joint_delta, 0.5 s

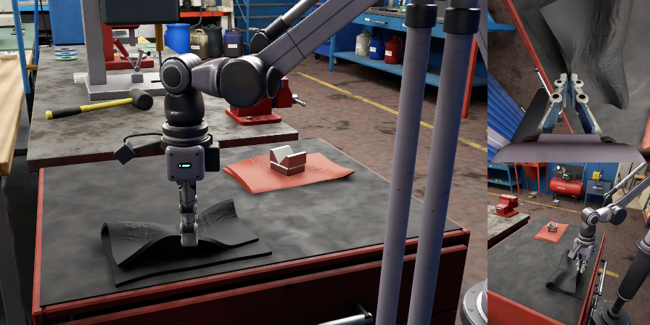R joints -44 27 129 1 91 -29, 331 325 45, -2 0 -100, 96 -29 -1, 3. Camera -351 478 411, 89 -31 -34, -33 -94 0

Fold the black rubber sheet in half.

R492492507497499486526
